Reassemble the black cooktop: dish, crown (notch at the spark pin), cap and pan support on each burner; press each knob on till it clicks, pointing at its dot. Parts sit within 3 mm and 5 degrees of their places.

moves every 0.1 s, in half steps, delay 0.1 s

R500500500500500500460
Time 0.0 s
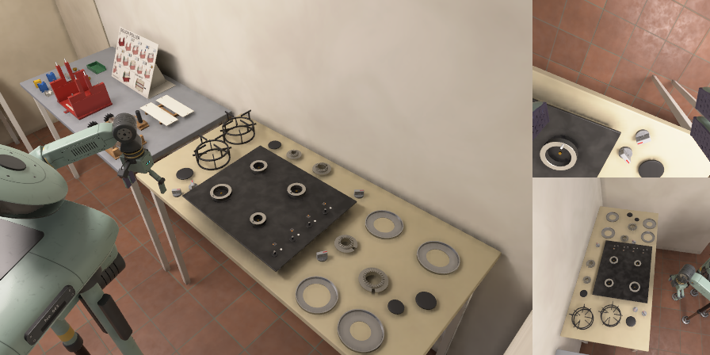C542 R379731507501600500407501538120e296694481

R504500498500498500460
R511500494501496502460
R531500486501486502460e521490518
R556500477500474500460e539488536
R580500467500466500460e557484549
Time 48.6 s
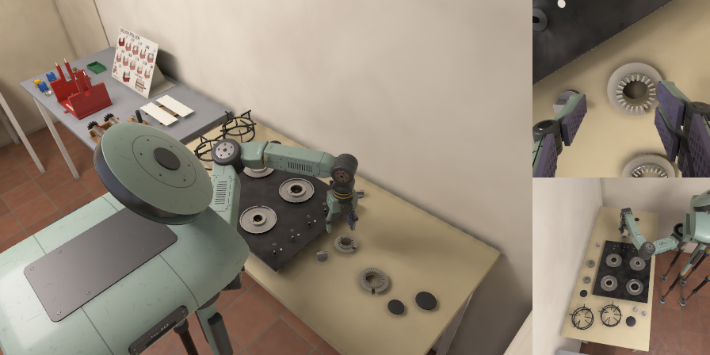C542 R541765480499600500596501527064e455705507

R519532492501492497500
R506520499
R501508502
hold
hold
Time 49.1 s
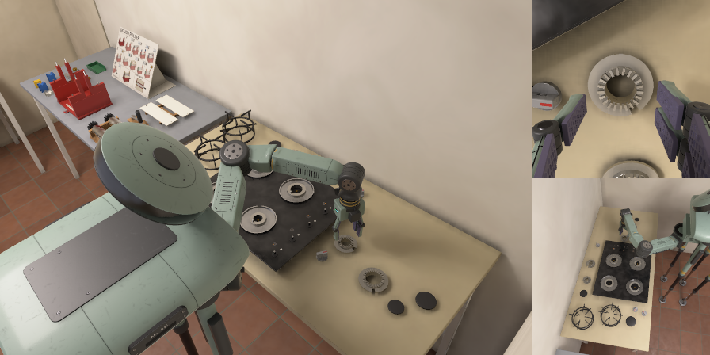C542 R544770479500600500595500531064e458707507

R500504500
R499508498
R499520498
R500532500
R500536500
R498534501
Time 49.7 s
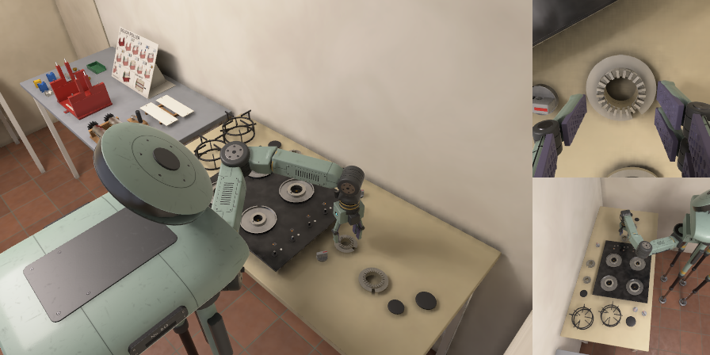C542 R544775479500600500595500531064e458709508

R500524500
R500514500
hold
hold
hold
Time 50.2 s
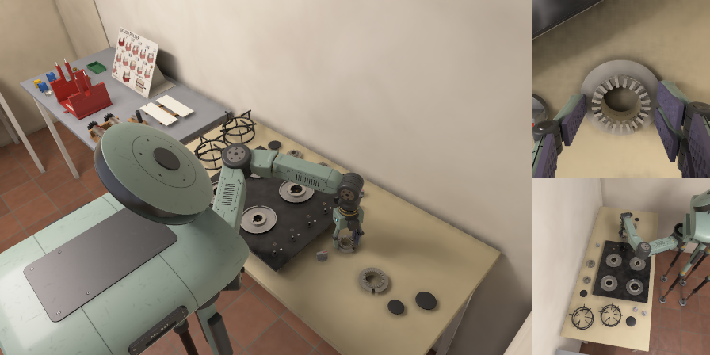C542 R543780479500600500595500531064e458711508

R500500500500500500475
hold
hold
hold
hold
hold
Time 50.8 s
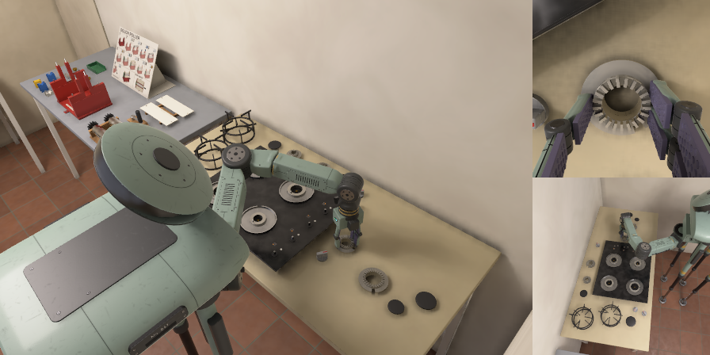C542 R544780479500600500595500531050e458711508

hold
hold
R500496500
R500486500
R495466507500506500500
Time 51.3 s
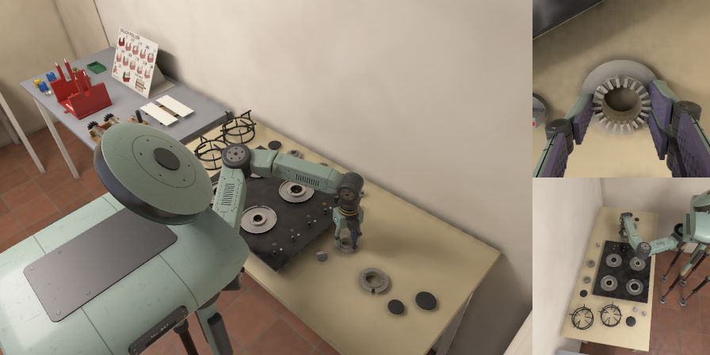C542 R544778479500600500595500531050e458710508

R488440520500516500500
R475422538500530500500
R460418557500546500500e452490498
R451434573499558503500
R449462579499562503500
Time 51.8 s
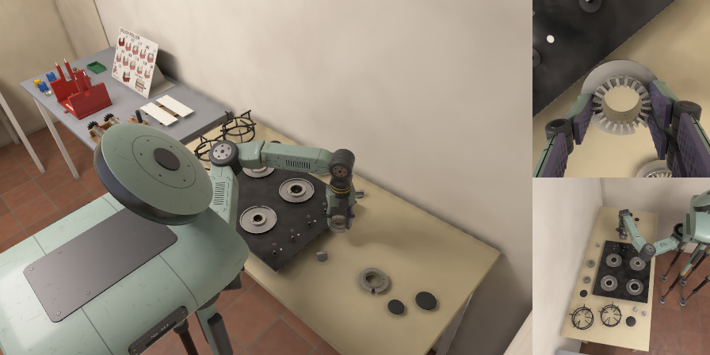C542 R535760492501600500600499497050e447707508

R447484580501564502500
R445496581500566500500
R446500583500568500500
R444500583501568502500e452512496
R445500581501566502500e454496490
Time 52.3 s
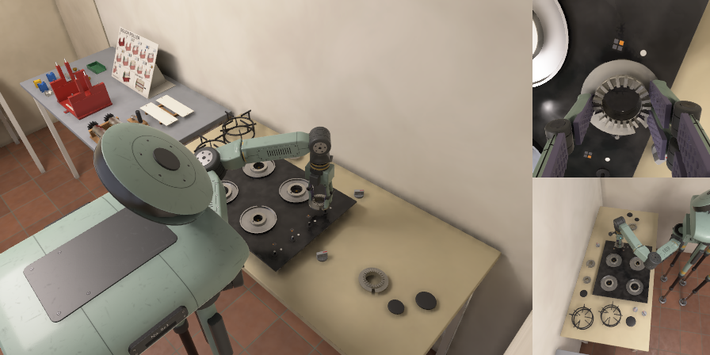C542 R521758514500600499579499439050e432713508

R445500581500566500500e460502492
R447502580500566500500e466498491
R450506576500564500500e469492489
R458510565503554501500e476498492
R468518546503538501500
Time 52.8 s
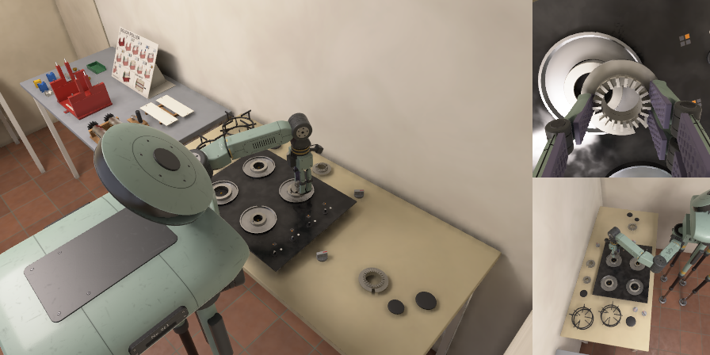C542 R507759535500600499533499406050e423712506

R483520527500522500500
R494516510
R499506503
R500502500503500501500
hold
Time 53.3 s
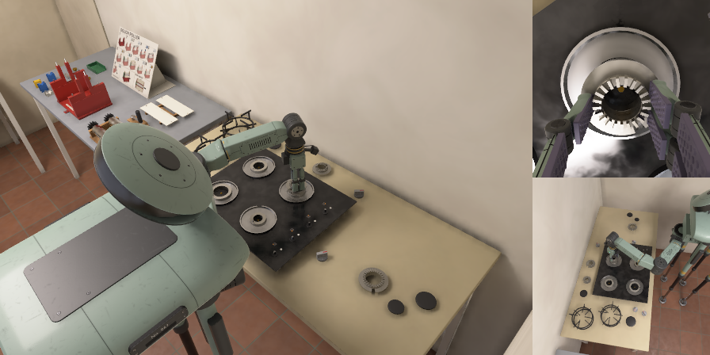C542 R505762538500600500523500403050e422715506

R500500500500500500500
hold
R500502500
R500506500
R500510500
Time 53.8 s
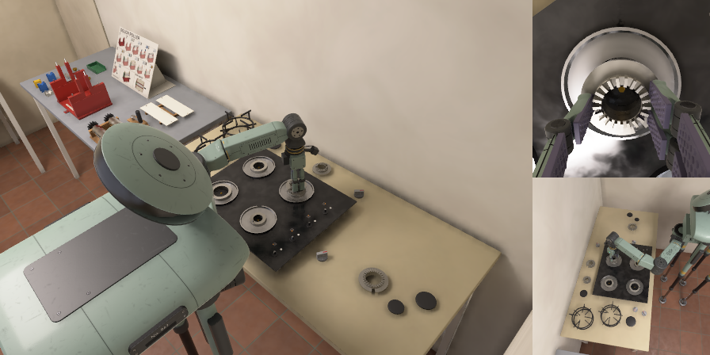C542 R505763538500600500523500403050e422715506

R500510500
R500510500
R500512500
R500512500
R500510500
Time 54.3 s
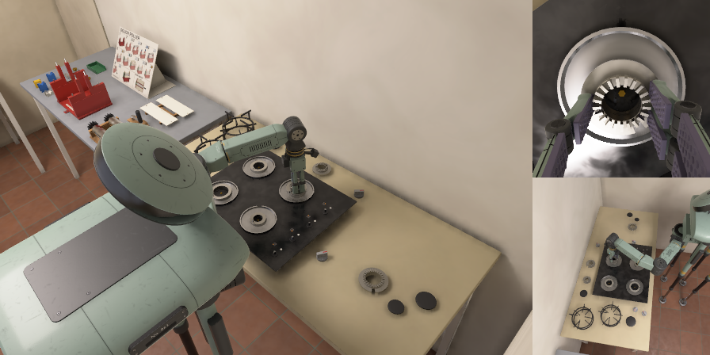C542 R505766538500600500523500403050e421716506

R500508500
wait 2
R500502500500500500523
hold
R500500500
R500496500
R501488497
R505478493
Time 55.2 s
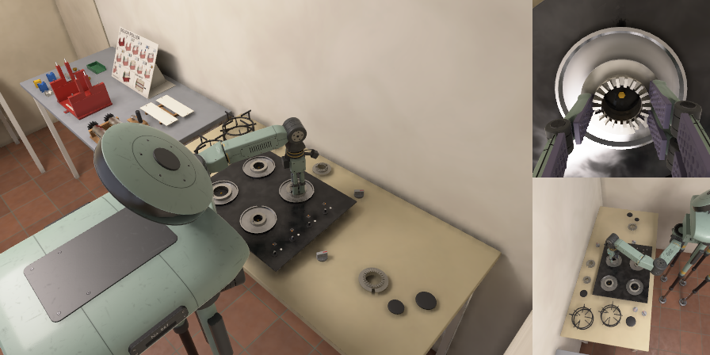C542 R505766538500600500524500403051e421716506

R519472476
R534474457
R551482435
R564494419
R568500415
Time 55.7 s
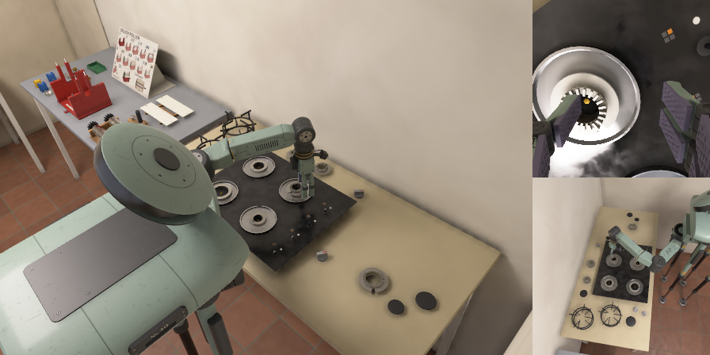C542 R516760524500600500523500403073e428712507

R568500415
R571500411
R569500412
R569500412
R571500411
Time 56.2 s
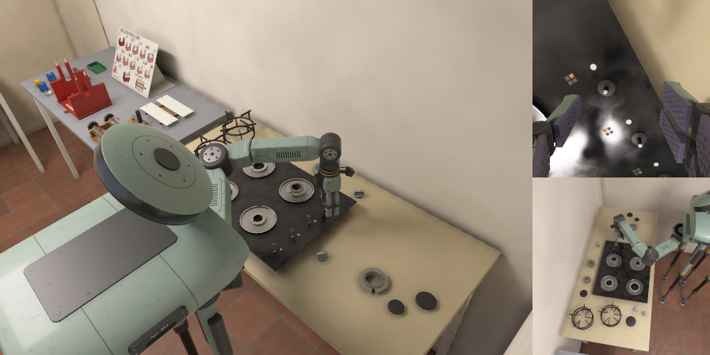C542 R534760500500600500524500403073e445708508

R571500411
R571500411
R567500413e584496488
R569500412e586500484
R570500414
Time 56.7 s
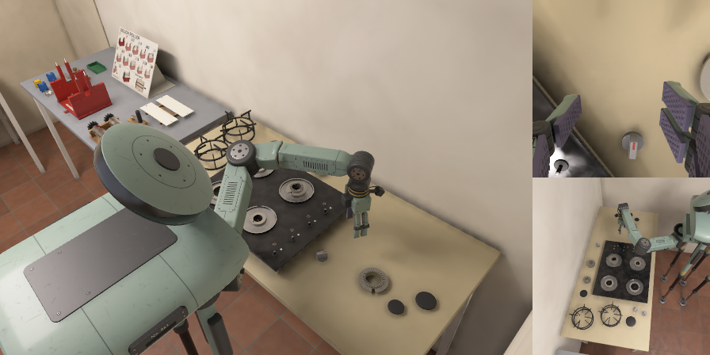C542 R553760476499600500524500403073e468706505

R571498411
R569498412
R571500411
R569500412501502497500
R571500411
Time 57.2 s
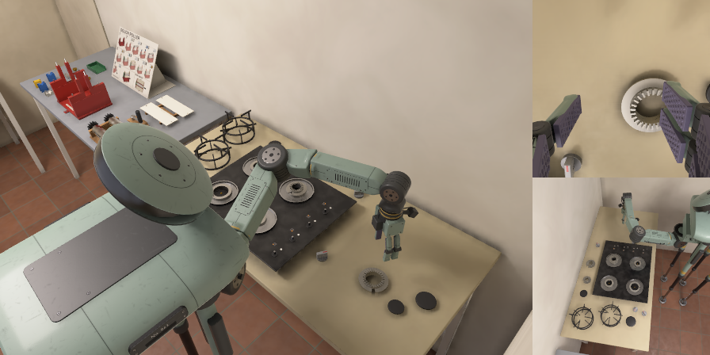C542 R572760451499600500523500403073e493704494

R571500411
R569502412
R568514415
R563528422
R550544440
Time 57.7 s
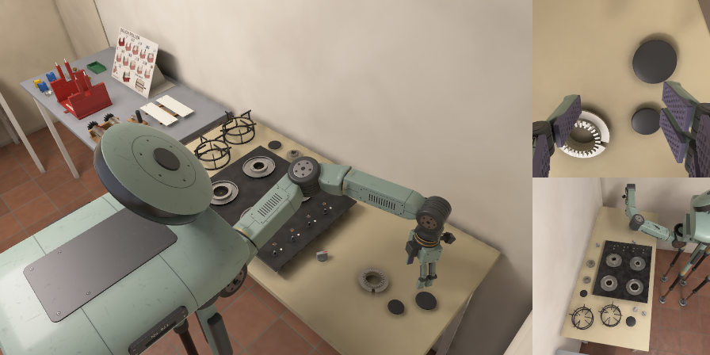C542 R590763428499600500523500403073e514707476

R533554460
R516542483
R504526495
hold
hold
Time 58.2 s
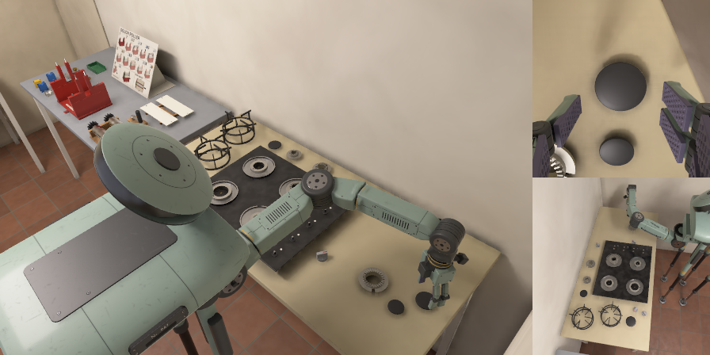C542 R594772422500600500523500403073e519711472

R501500502
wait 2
R500504500
R500510500
R500522500
R503532501
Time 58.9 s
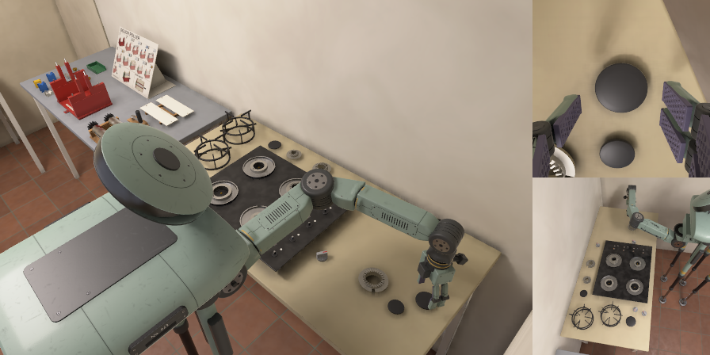C542 R595774422500600500523500403073e519712472

R503538501
R500536500
R499524498
R500512500
R500506500
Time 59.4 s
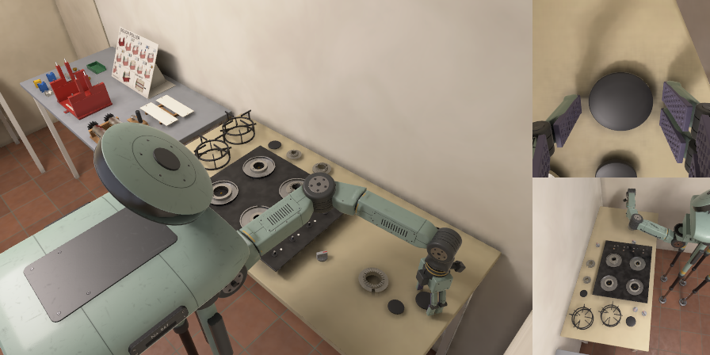C542 R595782422500600500523500403073e520716473

hold
hold
hold
R500500500500500500475
hold
hold
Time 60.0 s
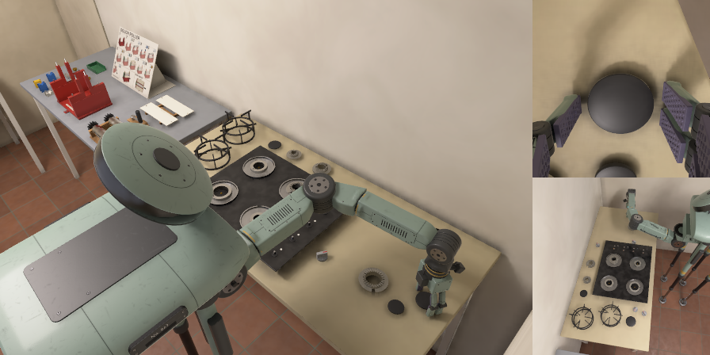C542 R595783422500600500523500403070e520716473

hold
hold
hold
hold
hold
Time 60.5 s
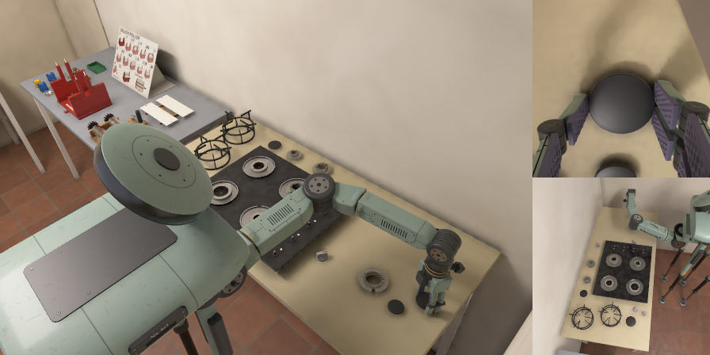C542 R595782422500600500523500403058e520716473

R499494503
R497488504
R490468512
R478444527
R464430544
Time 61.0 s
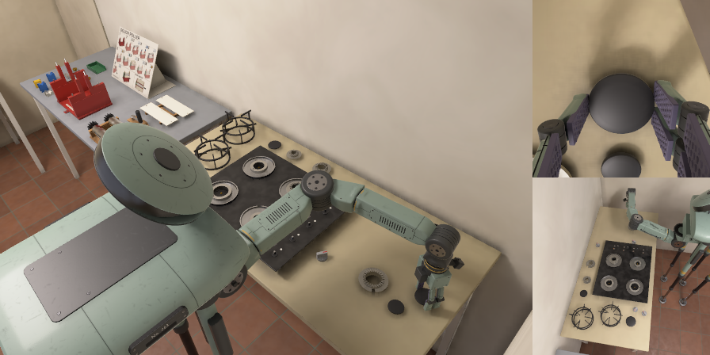C542 R592776425500600500523500403058e517712475

R455428556
R449434565
R445442572
R439460577
R436480581e426494553
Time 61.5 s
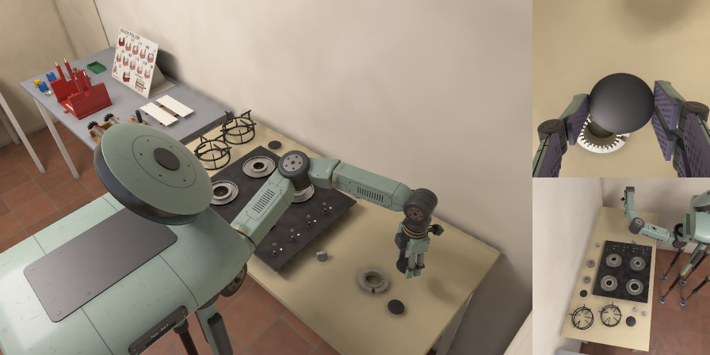C542 R578759443501600500523500403058e500703489

R434492585e421504553
R434500585
R432502585
R432500585
R434500585
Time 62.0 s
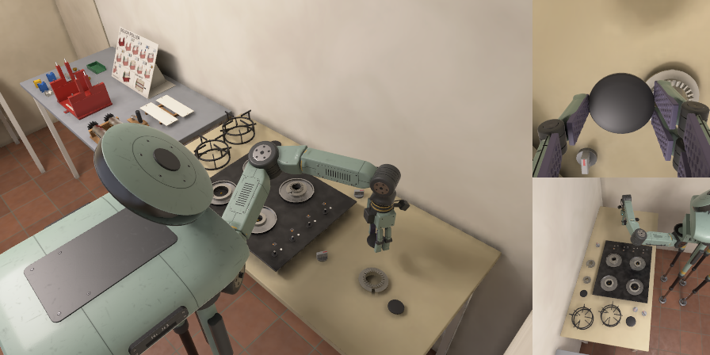C542 R560758467501600500523500403058e477704502

R434500585
R434500585
R434500585
R432500585
R432500585
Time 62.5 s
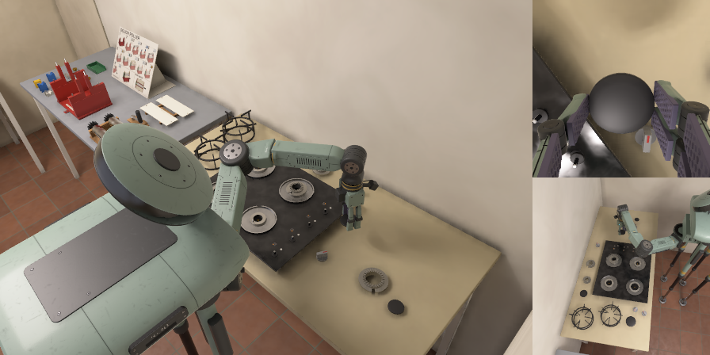C542 R542758490501600500523500403058e454706507

R434500585
R436500584
R434500585
R432500585
R435500582
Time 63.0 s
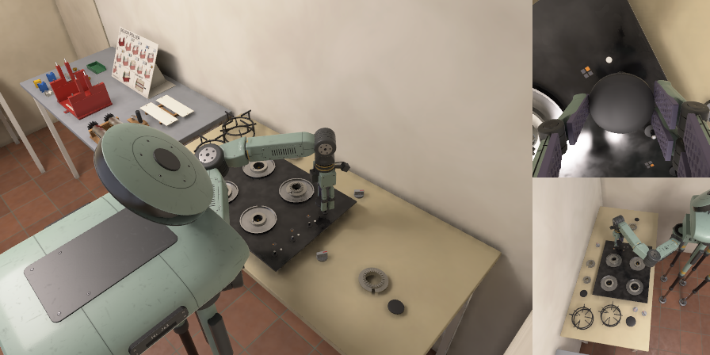C542 R524758514501600500523500403058e434710508

R436500584
R435502582e457518496
R435504579501498502500
R449508565
R466512543
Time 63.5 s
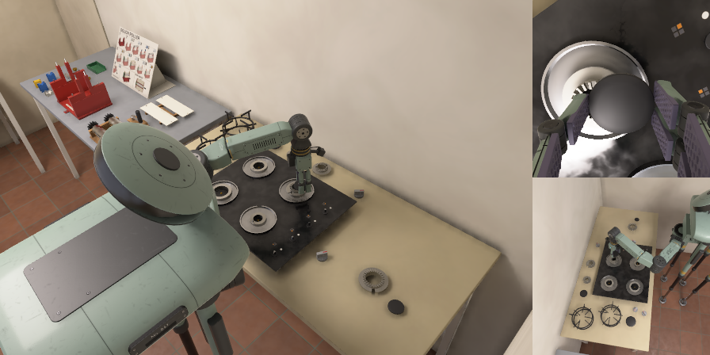C542 R509759533501600500523500403058e424713506

R481512524
R492508511
R499504503500500500500
hold
hold
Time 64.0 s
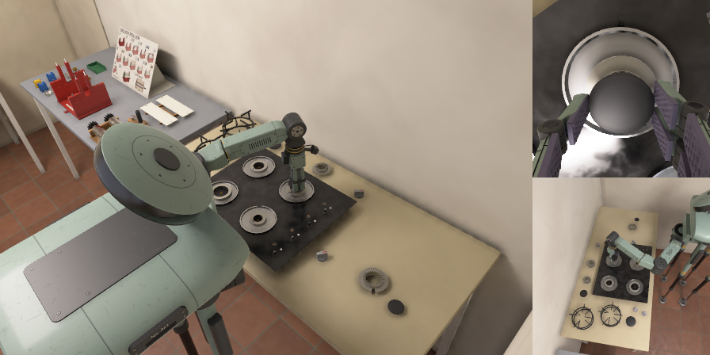C542 R505762538500600500523500403058e422715506

R500500500
hold
R500502500
R500506500
R498508501
R498508501
R500508500
R502508499
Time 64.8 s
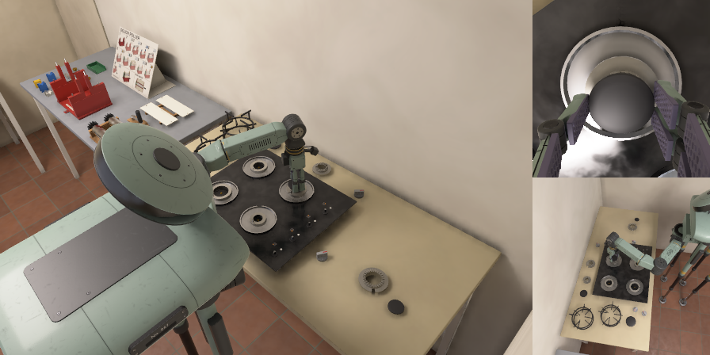C542 R505763538500600500523500403058e421716506

R502508499
R500508500
R500506500
hold
R500502500
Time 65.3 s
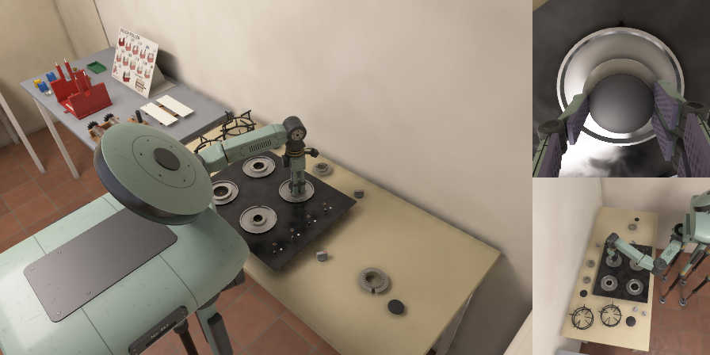C542 R505765538500600500523500403058e421716506

hold
hold
R500500500498500501520
hold
R500498500
R500496500
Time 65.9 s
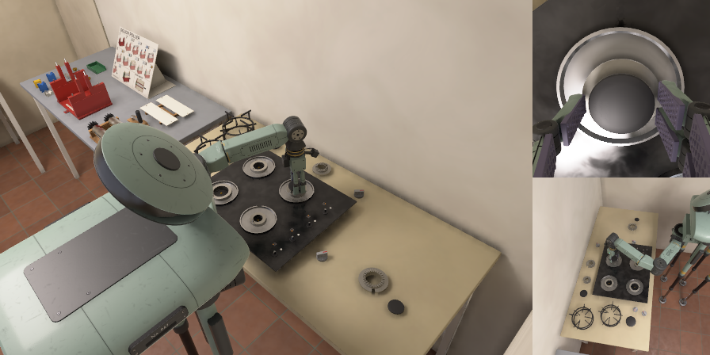C542 R505765538500600500523500403069e422716506

R501486497
R504478491
R516476474500496500500
R528478454502490499500
R542488430502486499500
